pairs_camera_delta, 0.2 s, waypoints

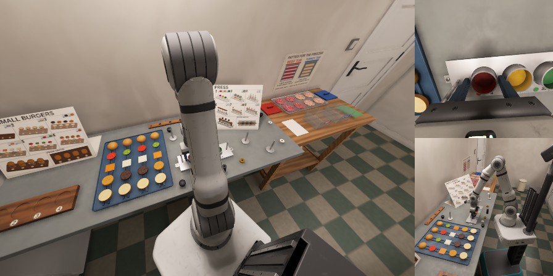R -83 108 788, 0 68 73, 94 -25 23, 66. Base. Head -43 47. Camera 690, 0 -68 -73

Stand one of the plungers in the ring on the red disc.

position x=+0 y=-20 z=-21 rotation rx=+0.1 ry=+0.0 rz=+0.0 | base forward=+0 left=+0 turn_left=+0.0
